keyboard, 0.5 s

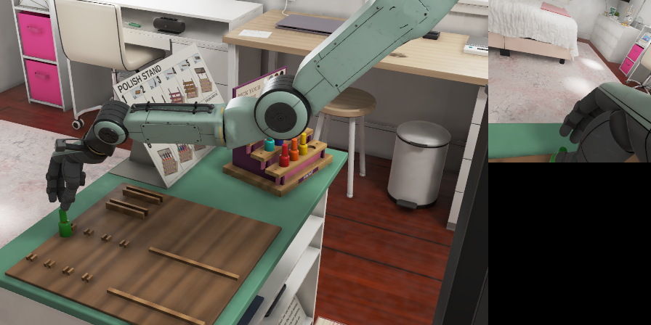R -391 697 1082, -25 95 -18, -59 0 81, 22, tips 19 36 149, 30 76 150, 9 77 150, -13 49 80. Base. Camera 803, 1 48 88, 100 -2 0

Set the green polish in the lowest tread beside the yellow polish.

> f30 w1 x1
